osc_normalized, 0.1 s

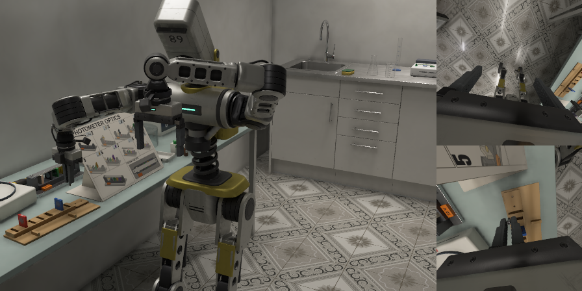R 170 -475 912, 0 -1 -100, 9 100 -1, 9. L 449 126 1215, 0 0 -100, 0 -100 0, 110. Base. Camera 1479 832 1639, -84 -44 -32, -46 89 0

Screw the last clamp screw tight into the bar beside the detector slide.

[0.036, -0.152, 0.041, 0.000, 0.000, 0.007, 1.00, 0.000, 0.000, 0.000, 0.000, 0.000, 0.000, -1.00, 0.000, 0.000, 0.000]
